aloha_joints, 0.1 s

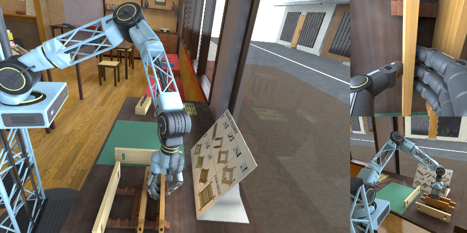R joints -2 60 -54 100 56 55 116, 605 -384 76, -7 1 -100, -98 19 7, 9, tips 0 -18 176, 30 13 178, 0 14 178, -30 14 178. Torso joints 543. Camera 479 -937 663, 23 86 -45, 97 -21 9
[-0.039, 1.054, -0.940, 1.746, 0.975, 0.962, 2.018, 0.06, 0.000, -0.018, 0.176, 0.030, 0.013, 0.178, 0.000, 0.014, 0.178, -0.030, 0.014, 0.178, 0.543]

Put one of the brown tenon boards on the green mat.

[-0.053, 1.022, -0.966, 1.747, 0.944, 0.989, 2.033, 0.00, 0.000, 0.010, 0.161, 0.030, -0.003, 0.171, 0.000, -0.002, 0.171, -0.030, 0.000, 0.172, 0.544]
